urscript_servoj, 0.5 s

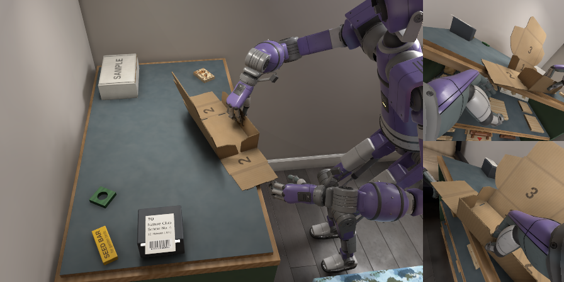R joints 81 32 -52 101 53 -77 18, 546 -58 918, -7 0 -100, 81 58 -5, 0, tips 21 38 124, 20 50 125, 5 46 121, -11 42 119. L joints 9 32 7 113 82 -40 20, 441 189 848, 18 -88 -45, -98 -20 0, 50, tips 15 -14 124, 21 -79 126, 4 -79 125, -12 -80 122. Torso joints 417. Base. Camera 772 963 1796, -9 -72 -69, -99 12 0
servoj([1.4076, 0.5554, -0.8992, 1.7693, 0.9295, -1.3503, 0.3225]) # right
rq_move(255) # right
set_thumb([0.021, 0.038, 0.124]) # right
set_index([0.020, 0.050, 0.125]) # right
set_middle([0.005, 0.046, 0.121]) # right
set_ring([-0.011, 0.042, 0.119]) # right
servoj([0.1600, 0.5632, 0.1189, 1.9688, 1.4291, -0.7037, 0.3414]) # left
rq_move(123) # left
set_thumb([0.015, -0.014, 0.124]) # left
set_index([0.021, -0.079, 0.126]) # left
set_middle([0.004, -0.079, 0.125]) # left
set_ring([-0.012, -0.080, 0.122]) # left
set_torso([0.417])
set_base([0.000, 0.000, 0.0000])

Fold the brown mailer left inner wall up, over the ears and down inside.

servoj([1.3860, 0.5539, -0.9149, 1.7542, 0.9149, -1.3328, 0.3153]) # right
set_thumb([0.022, 0.078, 0.100]) # right
set_index([0.019, 0.026, 0.112]) # right
set_middle([0.005, 0.041, 0.119]) # right
servoj([0.2024, 0.6076, 0.1336, 2.0244, 1.3895, -0.7165, 0.3770]) # left
set_base([0.000, 0.000, 0.0005])
